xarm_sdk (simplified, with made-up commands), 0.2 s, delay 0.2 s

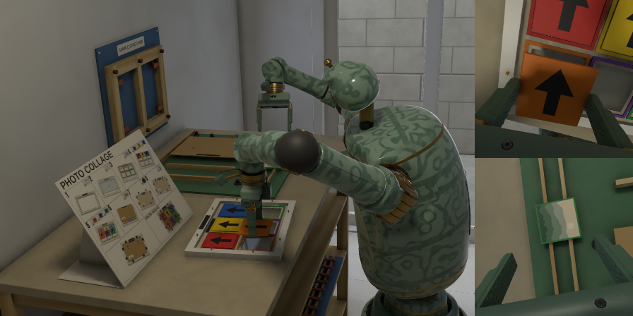R 401 -480 139, 4 42 -91, 99 -16 -3, 94. L 455 125 68, 0 -3 -100, -15 -99 3, 79. Base. Camera 384 1579 791, 7 -94 -35, -100 -5 -6
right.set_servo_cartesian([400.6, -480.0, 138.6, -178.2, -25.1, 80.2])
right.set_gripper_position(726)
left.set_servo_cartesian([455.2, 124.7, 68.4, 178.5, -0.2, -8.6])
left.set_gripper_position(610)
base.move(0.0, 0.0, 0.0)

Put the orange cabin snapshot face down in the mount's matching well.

right.set_servo_cartesian([372.4, -592.8, 108.2, -179.7, -3.8, 79.0])
left.set_servo_cartesian([454.1, 126.3, 48.1, 179.5, -0.4, -8.9])
left.set_gripper_position(564)
